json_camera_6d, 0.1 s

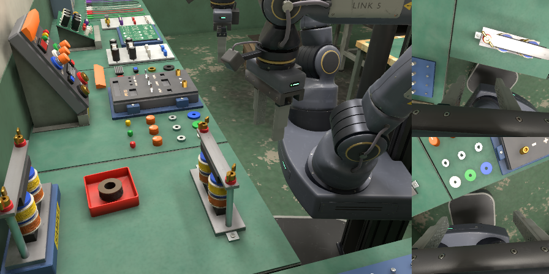R 44 -245 1054, 0 84 55, 2 -55 84, 110. L 114 -21 682, 0 84 55, -42 -50 76, 50. Base. Camera 604, 0 -84 -55
{"right": {"position": [0.044, -0.245, 1.054], "rotation": [-1.000, -0.011, 0.022, 0.024, -0.546, 0.837], "gripper": 0.110}, "left": {"position": [0.114, -0.021, 0.682], "rotation": [-0.907, 0.229, -0.353, -0.421, -0.497, 0.759], "gripper": 0.050}, "base": [0.000, 0.000, 0.000]}

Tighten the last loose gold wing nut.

{"right": {"position": [0.044, -0.245, 1.054], "rotation": [-1.000, -0.013, 0.021, 0.025, -0.546, 0.837], "gripper": 0.110}, "left": {"position": [0.147, -0.041, 0.679], "rotation": [-0.949, 0.172, -0.264, -0.316, -0.520, 0.794], "gripper": 0.090}, "base": [0.000, 0.000, 0.000]}
